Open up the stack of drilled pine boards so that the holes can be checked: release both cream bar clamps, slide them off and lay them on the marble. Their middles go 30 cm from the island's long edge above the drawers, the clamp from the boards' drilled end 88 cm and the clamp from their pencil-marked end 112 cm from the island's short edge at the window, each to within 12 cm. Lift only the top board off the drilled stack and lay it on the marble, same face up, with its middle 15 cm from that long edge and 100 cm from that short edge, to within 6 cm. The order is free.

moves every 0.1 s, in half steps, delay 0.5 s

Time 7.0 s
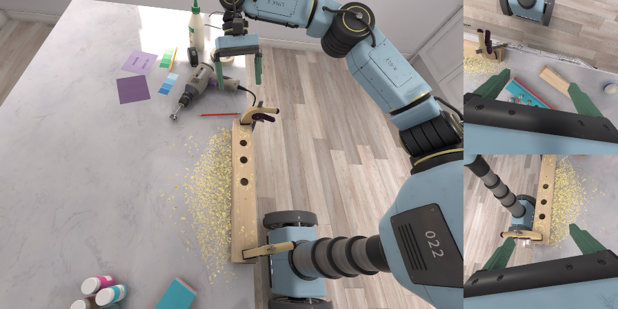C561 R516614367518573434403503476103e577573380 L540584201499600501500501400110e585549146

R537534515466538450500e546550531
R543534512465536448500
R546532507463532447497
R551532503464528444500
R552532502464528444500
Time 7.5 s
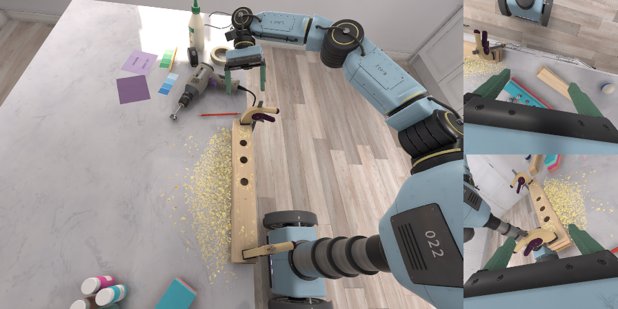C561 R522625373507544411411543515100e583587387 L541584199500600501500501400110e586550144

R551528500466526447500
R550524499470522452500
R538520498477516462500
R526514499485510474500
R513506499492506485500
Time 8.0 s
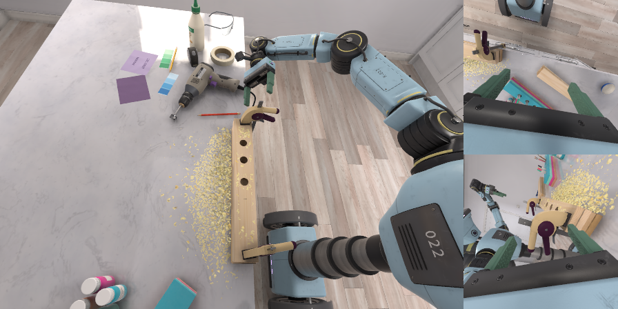C561 R534634375491512401450585515097e597597395 L541584199500600501500501400110e586550144

hold
R500500500500500500500
hold
hold
R499500496
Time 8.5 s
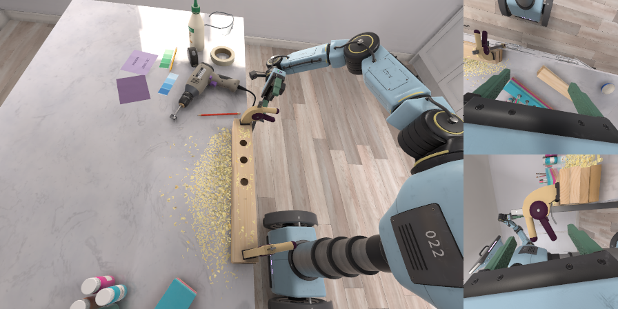C561 R545640375476496403485599499097e611599399 L541584199500600501500501400110e586550144

R498500489500500500496
R494498476500502500500
R491496463500504500493
R488494457500504500500
R488494454500504500500
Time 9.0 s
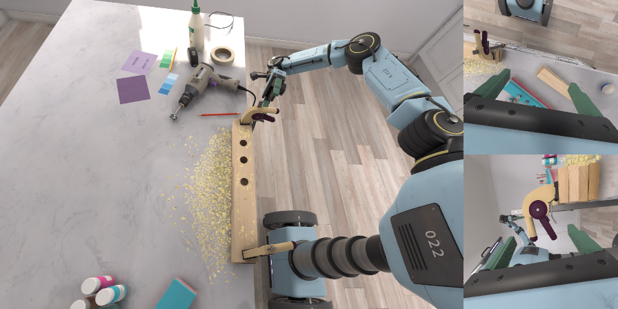C561 R545640375476495403486599499097e612599399 L541584199500600500500500400110e586550144

R489496461
R493498474500502500500
R496500487
hold
hold
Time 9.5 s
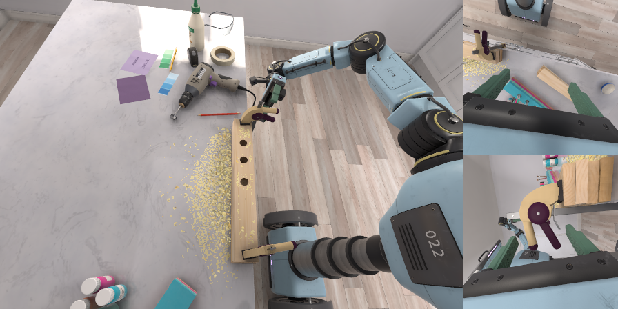C561 R543639366473495404486599499090e615598399 L541584199500600500500500400110e586550144

R500500500500500500460
R500500500500500500460
R500500500500500500460
hold
hold
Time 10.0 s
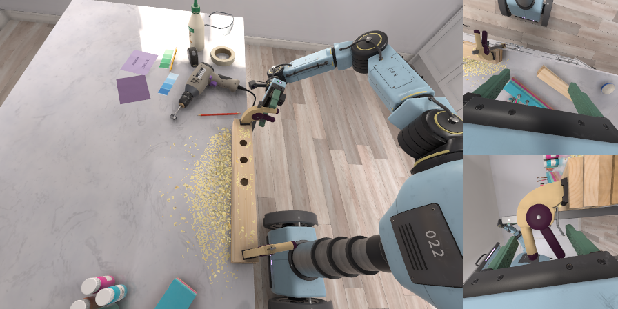C561 R541638361472495404486599499090e617598399 L541584199500600500500500400110e586550144

hold
hold
hold
R500498503
R500492503
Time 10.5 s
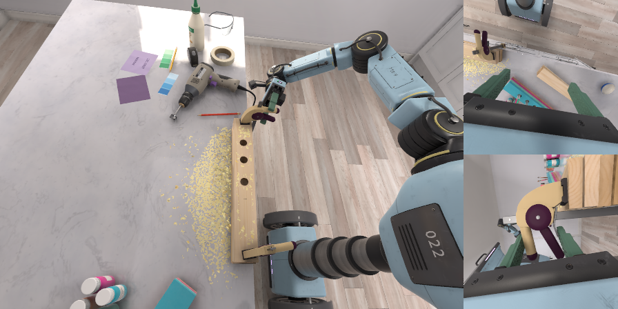C561 R541638361472495404486599499060e616598399 L541584199500600501500501400110e586550144

R500486503
R500482500
R501486499
R507494499
R520504498
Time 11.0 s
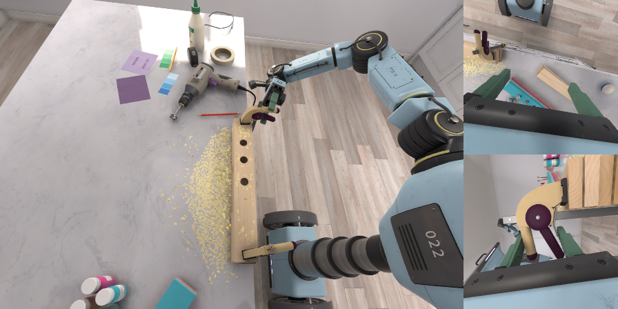C561 R541638361472495404486599499060e617598399 L541584199500600501500501400110e586550144

R534508499
R548504500
R557500500
R551498500
R537498499
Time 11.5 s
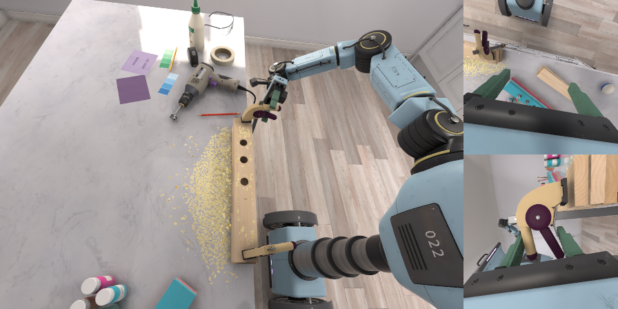C561 R542636361472495404486599499060e619597400 L540584199500600500500500400110e586550144

R518498500
hold
hold
hold
R501492499503498500500
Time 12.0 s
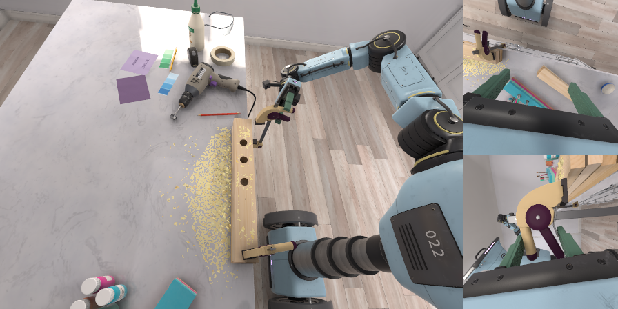C561 R555637361472495404487599499060e630596400 L541583199500600500500500400110e586550144

R501480499509496498500
R503460497519494494500
R503444497529492493500
R495434494539492495500e533496495
R481432490544490495500
R460444485550490499500
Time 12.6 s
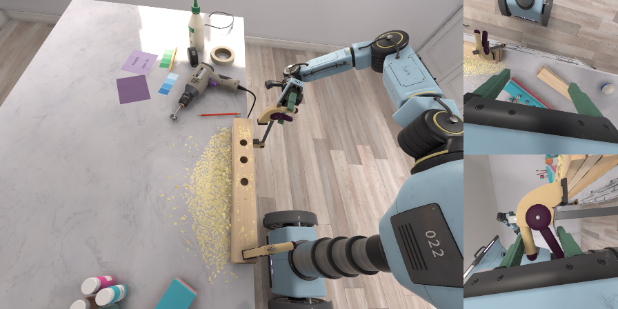C561 R557636361473496404487599500060e632596400 L541584199500600500500500400110e586550144

R440460478551490503500
R419478473549488510500
R403496469546488513500
R391512465545488514500
R389524465542486517500
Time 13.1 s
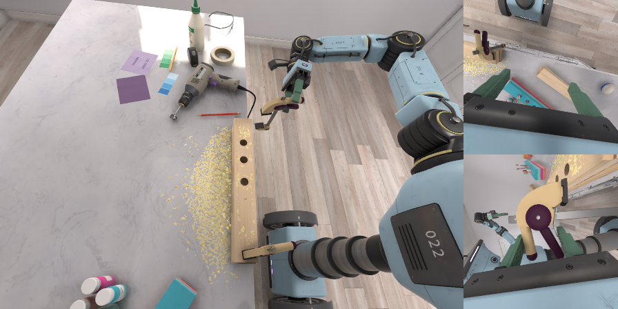C561 R555622359480528406492595530060e639594399 L541584199500600500500500400110e586550144

R387530464539486516500e383486468
R389536465539488516500
R390540467537488518500
R390548467536488516500
R391554468533490516500
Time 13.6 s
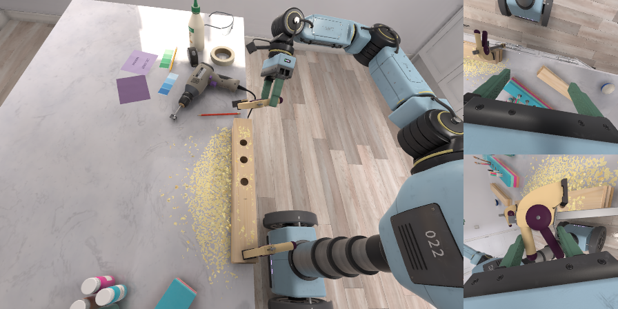C561 R533618352486567427481570568060e614592399 L541584199500600500500500400110e586550144

R397560469532490515500
R403566469529492514500
R407574471528492513500
R414582472523494511500
R421590474521496511500
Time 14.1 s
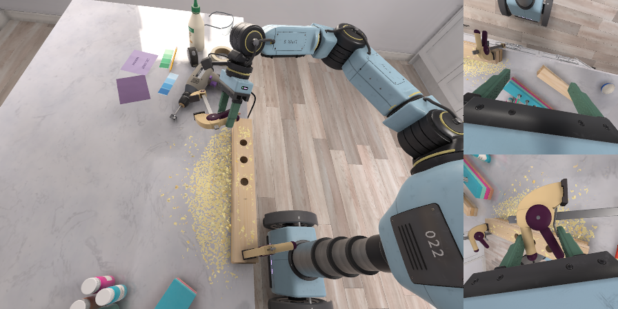C561 R502627343482586452463539584060e584590388 L541584199500600500500500400110e586550144

R435588478519500510500
R449580481515500508500
R467566490510500505500
R482552498505500503500
R491536502
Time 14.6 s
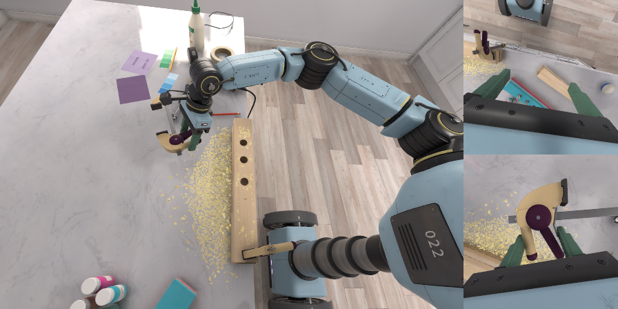C561 R476646334475593473453513588060e562594368 L540584199500600500500500400110e586550144

R499524501503500503500
R500514503
R501508501
hold
hold
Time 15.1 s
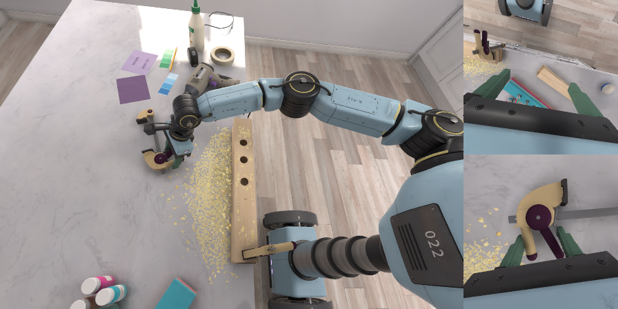C561 R463665329471594483453502588060e553603351 L540584199500600500500500400110e586550144

hold
hold
R500498500500500500500
hold
hold
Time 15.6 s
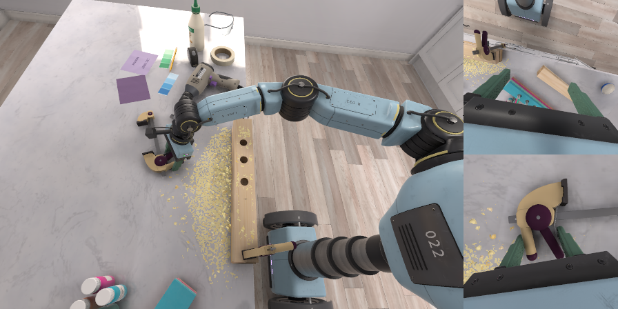C561 R463668329469594483453500588060e553604351 L541584199500600501500501400110e586550144

hold
R500500500500500500528
hold
hold
hold
R501498501
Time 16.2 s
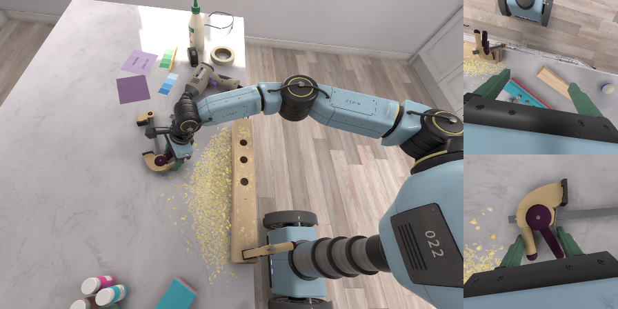C561 R463668329469594483453500588060e553604351 L541584199500600500500500400110e586550144

R504492504
R511482506
R525462504496500498500
R542446502487500498500
R564438497472498498500
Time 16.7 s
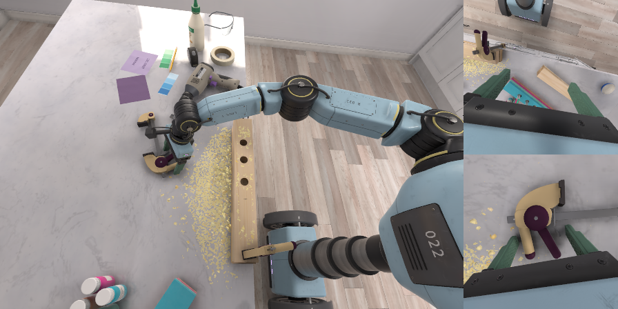C561 R463668329469594483453500588088e553604351 L541584199500600501500501400110e586550144

R584438489460496498500
R600440486453496499500
R610440479446496500503
R615440475443496500500
R615442473443498500500
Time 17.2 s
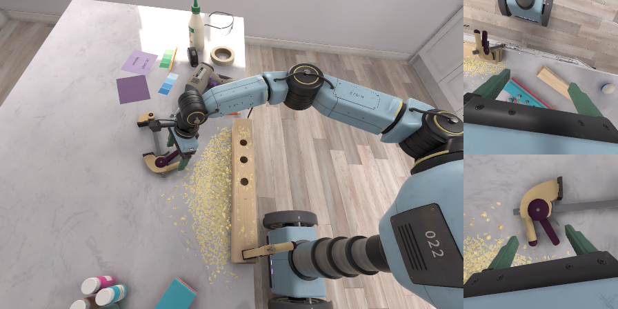C561 R468660330470593479453504588088e557600360 L540584199500600501500501400110e586550144

R614446468441500497500
R614452463439500495500
R609462457442502495500
R602472449445502493503
R591484440448502487500
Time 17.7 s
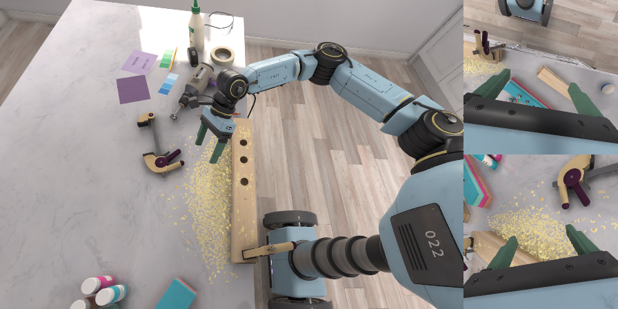C561 R495644325471575441450541577091e581601386 L541584199500600501500501400110e586550144

R579496432451504484500
R565506423456506483500
R556516413459506481500
R544524399463506477500e471562483
R532528394469506477500e461582471
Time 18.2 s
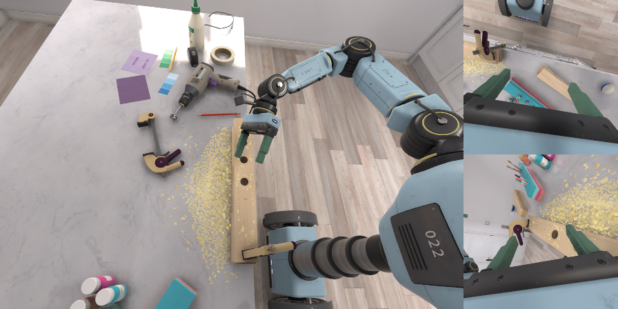C561 R525632315471537411454576546092e607601397 L541584199500600501500501400110e586550144

R521528398474506477500
R516526410481504479500
R509518435488502487500
R504512462493502493500
R501506483
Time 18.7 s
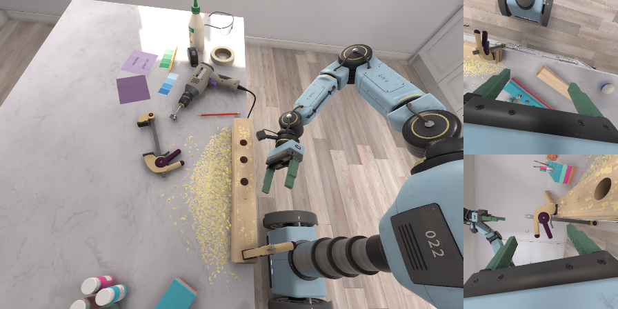C561 R542634292469503405471595513094e608610396 L541584199500600500500500400110e586550144

hold
R500498500500500500500
hold
hold
R497500494500498500500
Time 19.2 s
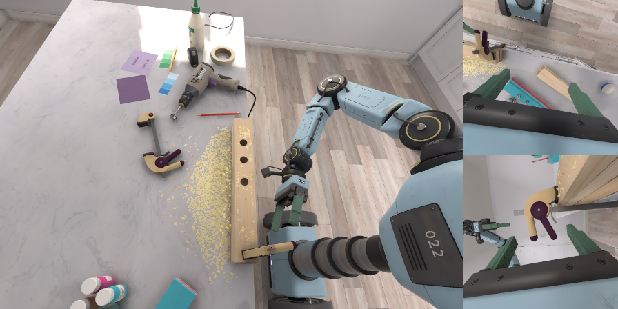C561 R546640271466493406486599498094e602631387 L541584199500600500500500400110e586550144

R494498484500494500500
R487496471500492500500
R484494461500490500496
R484494458500488500500
R485494462500490500500
R489496472500492500500
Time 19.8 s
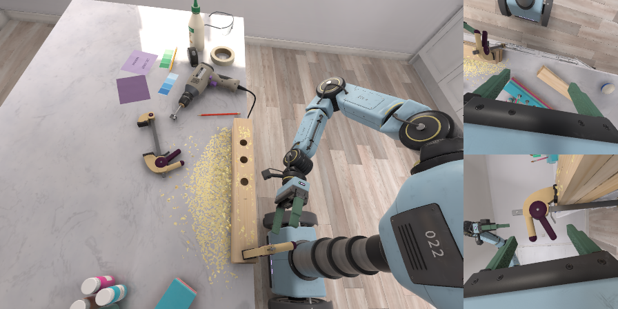C561 R546640270466493406486599498094e601632386 L541584199500600500500500400110e586550144

R494498484
R497500494501498499500
hold
hold
R500498500500500500460
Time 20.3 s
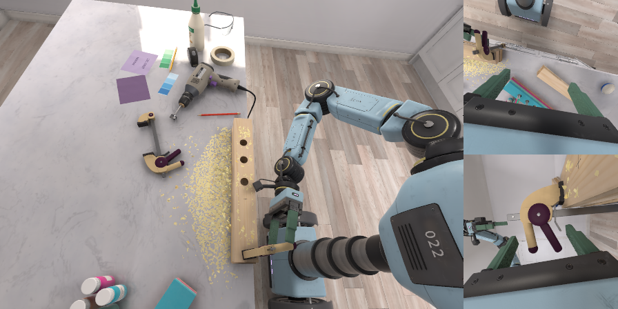C561 R542639260475493403486599496090e589631380 L541584199500600500500500400110e586550144

R500498500499500501460
R500500500499500501465
hold
hold
hold
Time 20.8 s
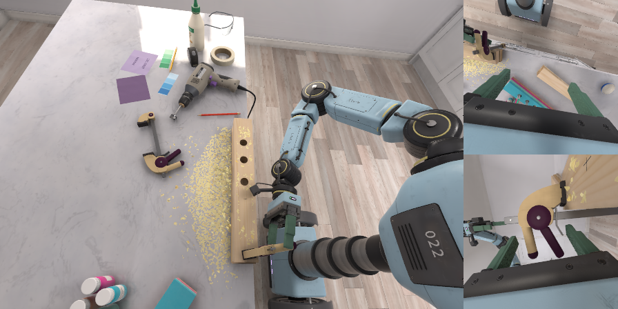C561 R541638258477493403487599496090e586630379 L541584199500600500500500400110e586550144

hold
hold
hold
hold
hold
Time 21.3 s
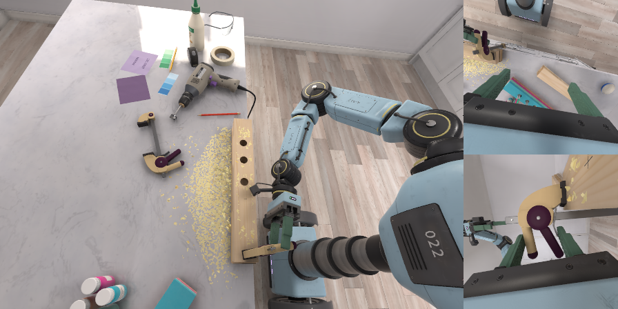C561 R541638258477493403486599496060e586631379 L541584199500600501500501400110e586550144

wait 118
R500494500
R500490500
R500484500500500500500
R500480500
R503488500
R508496500
R520504501
R533508500
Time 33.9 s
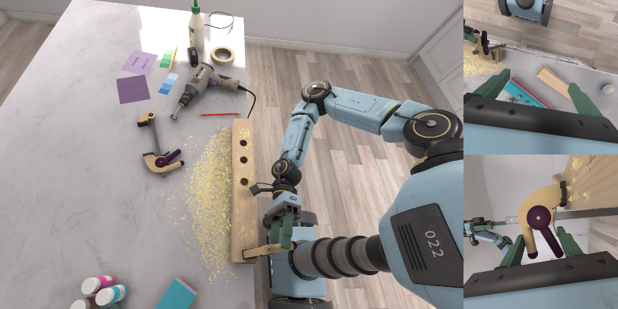C561 R541638258477493403487599496060e586630379 L540584199500600500500500400110e586550144

R548506500
R558500499
R551498500
R535498501
R517500498
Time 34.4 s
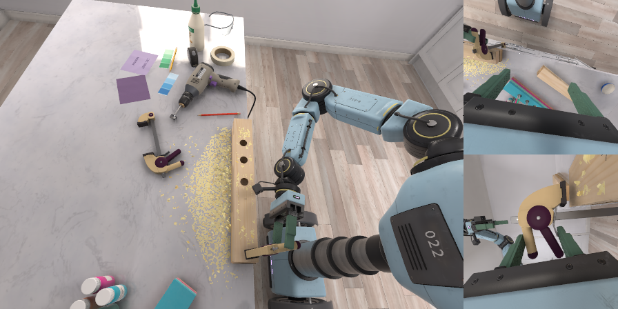C561 R543636258477493403487599496060e587630380 L540584199500600501500501400110e586550144

R506500497
hold
hold
R504484499497496503500
R507462496494490503500
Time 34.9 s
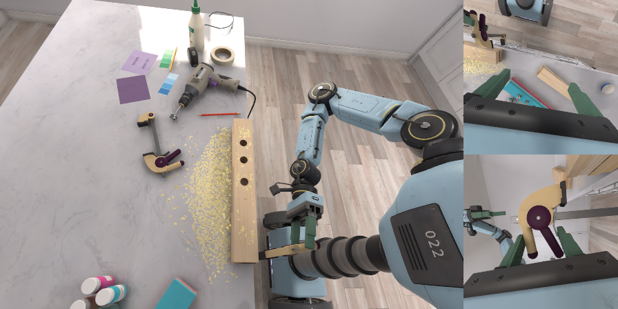C561 R556636258477493403487599496060e595634382 L541584199500600501500501400110e586550144

R512432492490484504500
R513406491485478508500
R510386494487474512500
R502378496489472515500e438410499
R489380499495474521500
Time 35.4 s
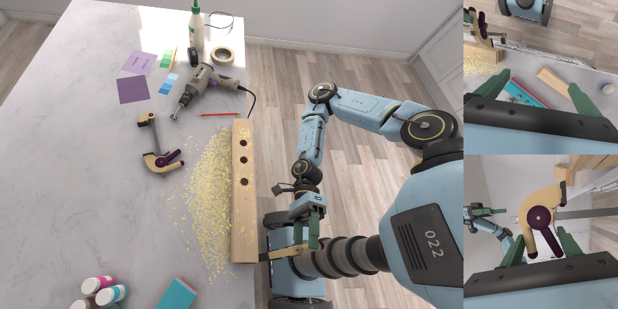C561 R557634258480492402487599494060e595634382 L541584199500600500500500400110e586550144

R473388500501476528500
R450412504511480533500
R427440509521486538500
R409476512527492540500
R394508514535498539500
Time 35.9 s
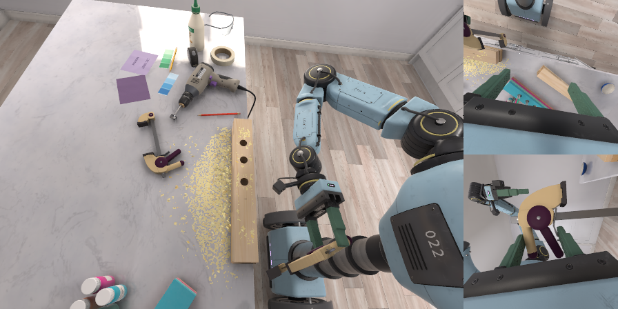C561 R559606256503481402481596481060e581618382 L541583199500600500500500400110e586550144

R387538512541504533500e470430457
R387558512544506531500e469438450
R392572511545508527500
R395582511544510522500
R400588511543512521500
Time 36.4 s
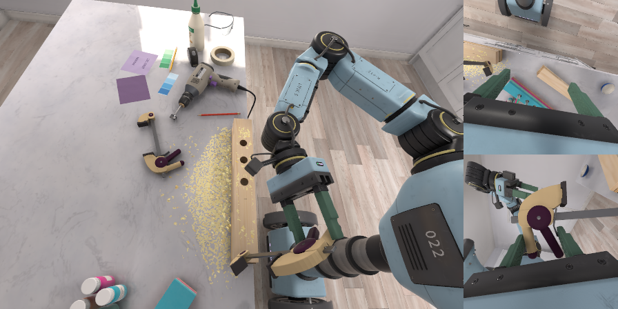C561 R541591258521504402453588493060e570589377 L541584199500600500500500400110e586550144

R402592513543512521500
R406594514543512521500
R407596516541512519500e466494423
R408596517541512519500
R410596519541514519500
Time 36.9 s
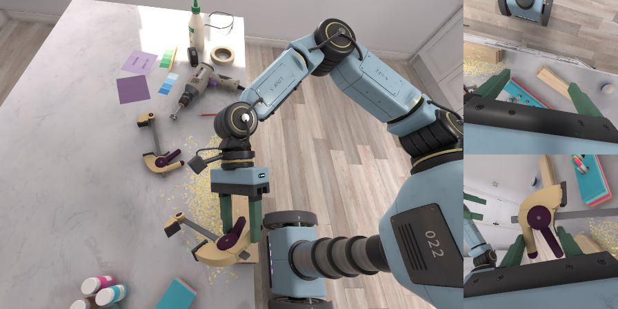C561 R511610262509548413434569531060e561575363 L541584199500600500500500400110e586550144

R412598522540516518500
R417598524539516519500e473552422
R426596523536516519500e477568432
R441588521530514516500e485570438
R460568515521510511500e491556451
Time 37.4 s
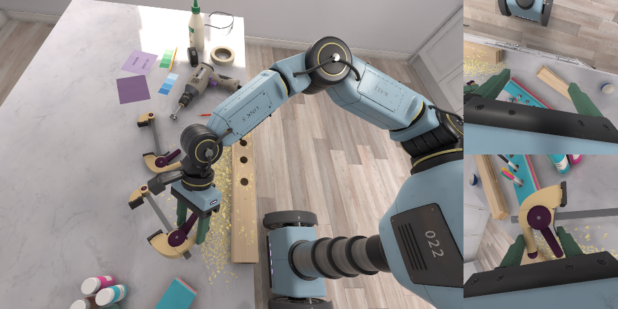C561 R485635267490579439430538561060e552573343 L540584199500600500500500400110e586550144

R477552507512506508500e498546467 Le500496497
R489536502505502506500e498530483
R500532500e499526496
R499514499e501514499 Le500496500
R500510500
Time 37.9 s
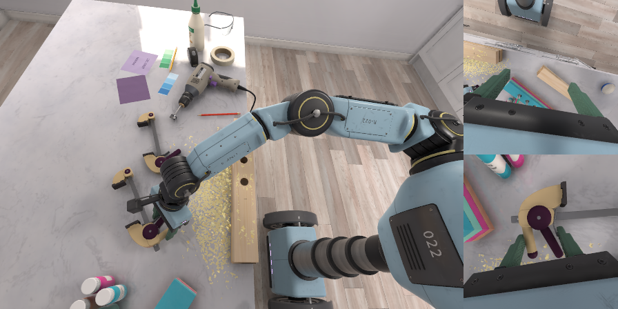C561 R465660274472591470437506578060e546587323 L540584199500600501500501400110e586551145

hold
hold
hold
hold
hold
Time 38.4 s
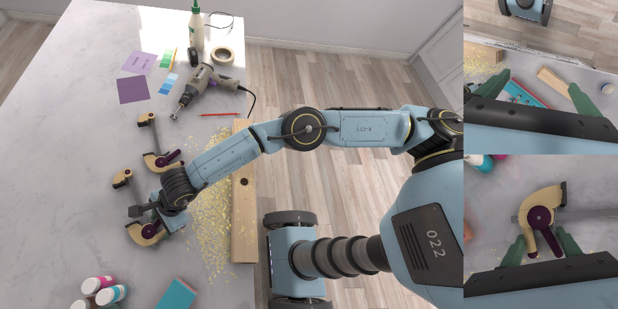C561 R463667274469591474439501579060e546595319 L540584199500600500500500400110e586550144

hold
hold
hold
hold
hold
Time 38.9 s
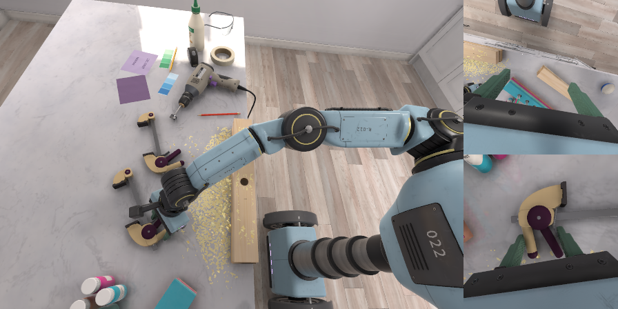C561 R463667274468591474439501579060e546595319 L541584199500600501500501400110e586550144

hold
hold
hold
hold
hold
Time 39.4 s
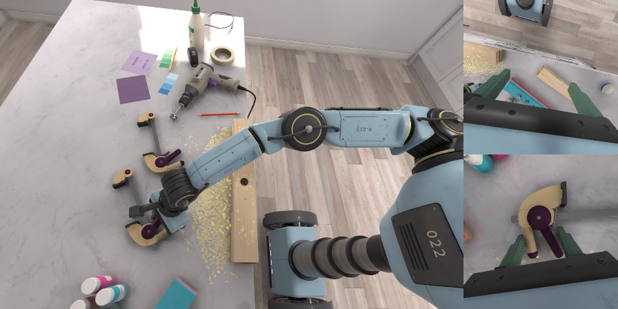C561 R463667274468591474439501579060e546595319 L541584199500600500500500400110e586550144

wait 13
R500498500500500500500
hold
hold
hold
R499500501500500500528
hold
hold
hold
hold
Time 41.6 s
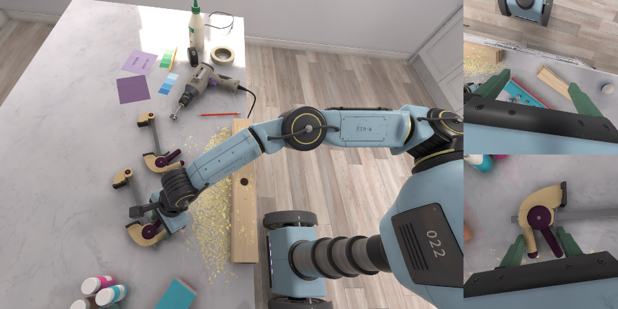C561 R463667274468591474438501579060e545595319 L541584199500600501500501400110e586550144

R503494500
R508486503499500499500
R519468512500496497500
R531454523503492495500
R549444534507482493500
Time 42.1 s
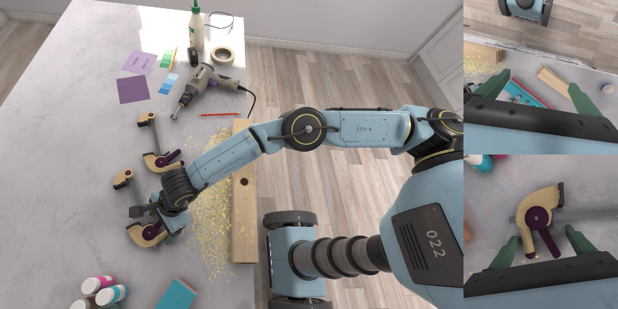C561 R463667274468591474438501579088e546596319 L541584199500600500500500400110e586550144

R569442541510470491500
R585444550513460488500
R593450556515454487500
R600458558518452487500
R604464560519452488500e539448565
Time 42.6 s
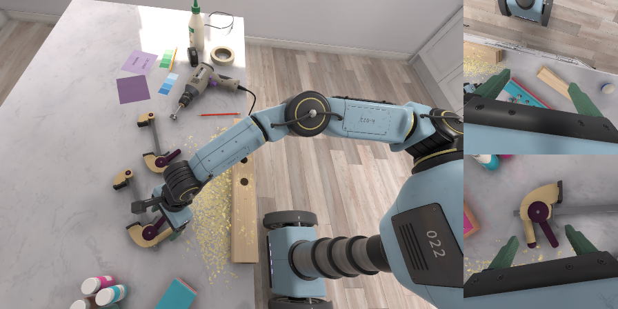C561 R467661277471592474436501577088e546588326 L541584199500600501500501400110e586550144

R606472561520452490500
R607482560520452493500
R600492555520456493500e539490562
R589498552520460495500
R566502538516470497500
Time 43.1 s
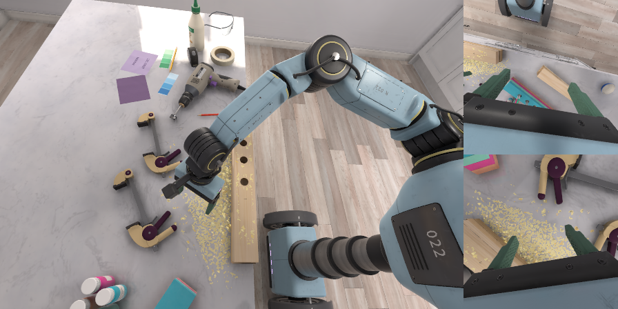C561 R490647291488597479413500549088e553571346 L541584199500600501500501400110e586550144

R543500524510480496500
R522502513506490497500
R507502505
hold
hold
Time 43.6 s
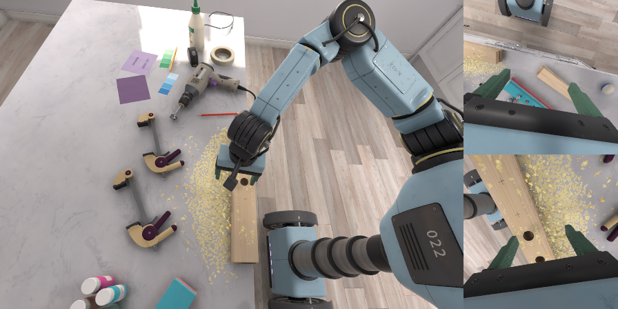C561 R517642306499600495400499509088e564564363 L541584199500600501500501400110e586550144

hold
R500500500
hold
hold
R500510500
R500522500500500500497
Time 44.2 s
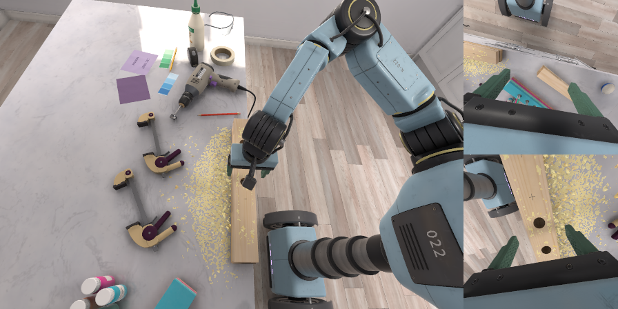C561 R523642309500600500400500500088e567563365 L541584199500600501500501400110e586550144

R500538500e491524502
R501548499
R500542500500498500500
R500528500e493524504
R500514500e497516505
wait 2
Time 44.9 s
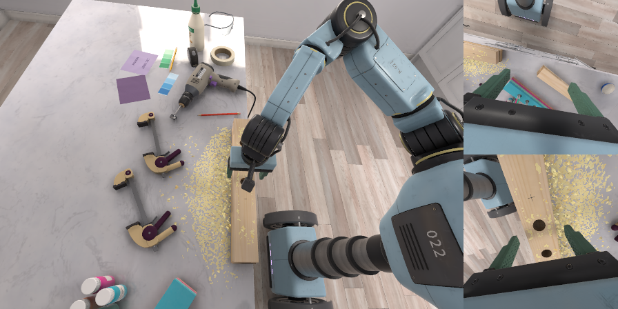C561 R523647309500600500400500500085e565565365 L541584199500600500500500400110e586550144

R501500499500500500465
hold
hold
hold
hold
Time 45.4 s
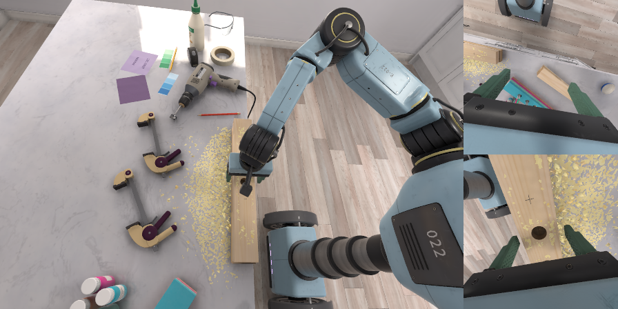C561 R523654309500600500400500499085e564570365 L541583199500600500500500400110e586550144

hold
hold
hold
hold
hold
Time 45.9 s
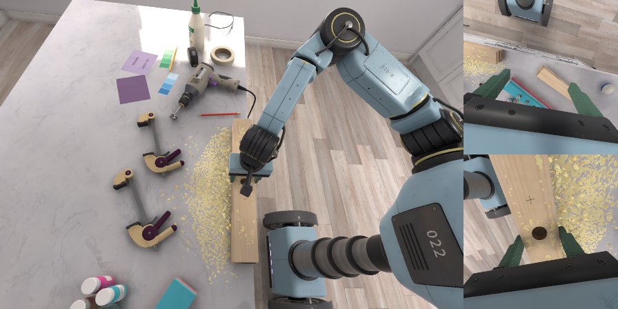C561 R523654309500600500400500499063e564570365 L541584199500600500500500400110e586550144

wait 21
R499492501
R494484500499500501500
R477476499498500507500
R457474500501500513500
R429476499502502523500
R405484499501502531500
R395496500499500535500e484504479
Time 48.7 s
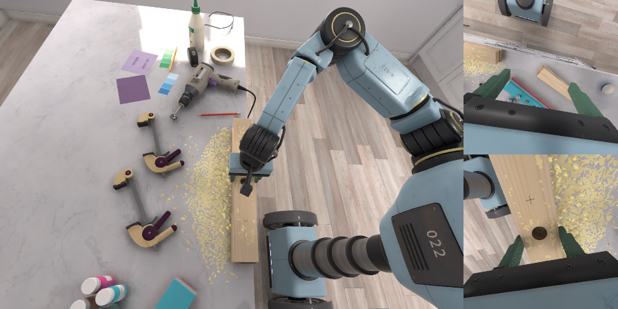C561 R523653309500600500400500499063e564570366 L540584199500600500500500400110e586550144

R394508501499500535500e482510476
R402524502499500535500e479522476
R412538501500500533500e477544483
R432546499499500523500e478554487
R452548500501500513500
